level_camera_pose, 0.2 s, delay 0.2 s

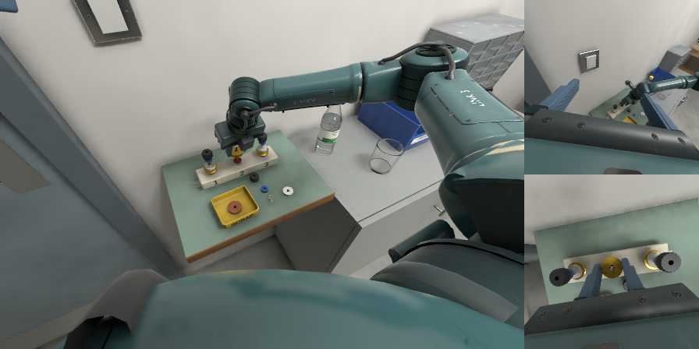R -71 425 463, -19 93 32, 87 1 49, 36. L -266 35 242, 29 33 90, 94 10 -34, 110. Base. Head -27 49. Camera 511, 0 75 66, 100 0 0
R482606366481593532587501549036 L434509310529533590594510466110 B500500500 E500500

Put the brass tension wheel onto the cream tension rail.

R482609366481593533587501549030
